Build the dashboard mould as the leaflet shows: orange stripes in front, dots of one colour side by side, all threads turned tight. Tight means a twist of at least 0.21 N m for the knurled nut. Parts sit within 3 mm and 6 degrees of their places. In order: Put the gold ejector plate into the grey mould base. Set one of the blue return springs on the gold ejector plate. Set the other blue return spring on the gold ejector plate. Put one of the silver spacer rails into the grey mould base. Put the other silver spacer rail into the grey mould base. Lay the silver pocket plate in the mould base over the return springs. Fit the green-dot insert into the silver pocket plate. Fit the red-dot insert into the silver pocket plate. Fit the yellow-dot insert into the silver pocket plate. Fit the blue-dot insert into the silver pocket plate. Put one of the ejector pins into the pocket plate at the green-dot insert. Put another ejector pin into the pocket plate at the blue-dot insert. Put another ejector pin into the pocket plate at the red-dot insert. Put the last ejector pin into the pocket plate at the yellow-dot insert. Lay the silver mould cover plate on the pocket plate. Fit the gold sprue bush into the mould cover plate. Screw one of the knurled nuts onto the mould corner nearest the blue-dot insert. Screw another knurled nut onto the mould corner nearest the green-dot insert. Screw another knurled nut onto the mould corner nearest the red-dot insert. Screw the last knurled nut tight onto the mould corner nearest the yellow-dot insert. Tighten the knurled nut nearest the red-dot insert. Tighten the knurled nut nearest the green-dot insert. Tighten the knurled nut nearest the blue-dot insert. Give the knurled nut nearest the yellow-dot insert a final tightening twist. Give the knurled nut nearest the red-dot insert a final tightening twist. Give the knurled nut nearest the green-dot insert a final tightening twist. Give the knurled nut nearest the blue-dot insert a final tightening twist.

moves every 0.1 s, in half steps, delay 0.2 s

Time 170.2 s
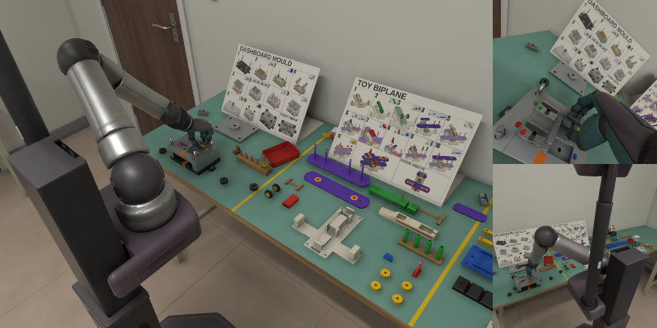C539 R443714552501600504568496573018t514530624i524562625m506563624r490543556l478542551e391595484

R501502496t500496500i500502499m499503499
R502496497t500494500i500504499m500504499
R502478497t500493501i500505500m500505500r500500503l500499504
R499462494497500500500t501494501r500499504l500499503
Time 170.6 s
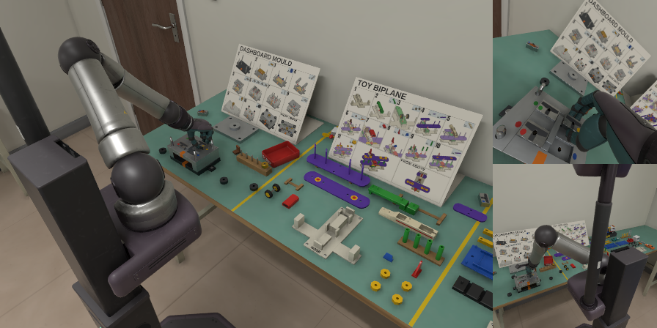C539 R443714552501600504568497573023t514528623i524565625m506566624r490543556l478542551e391595484

R489464482487500508500t501498501r500498507l501498505
R478480473478500516500t500501500r500499504l500500503
R480496477479500514500t500502500r500500503l500500503
R487506488r500500502l500500502
